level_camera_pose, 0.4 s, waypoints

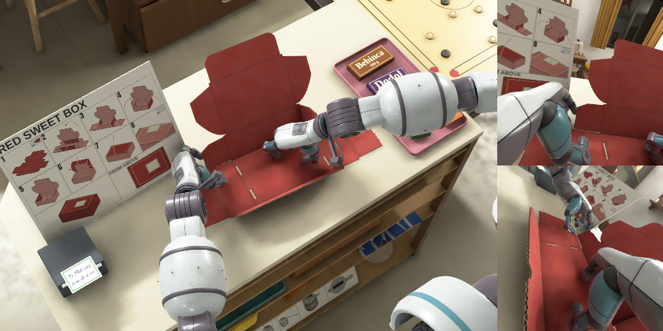R 125 1618 980, 1 100 9, -98 -1 22, 35, tips 23 19 139, 23 94 140, 8 54 93. L -83 1603 944, 51 72 48, 68 0 -73, 34, tips 23 -21 139, 23 -96 141, 9 -54 93. Base. Camera 1627, 1 86 51, 100 -1 0
R531905495501600509402499522035t500500500i500500500m500500500 L479901486551572548568500427034t500500500i500500500m500500500 B500500500

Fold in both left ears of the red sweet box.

R531909495502600509402500522034t501503501i499507503 L489902483556571543561500421034t499500500
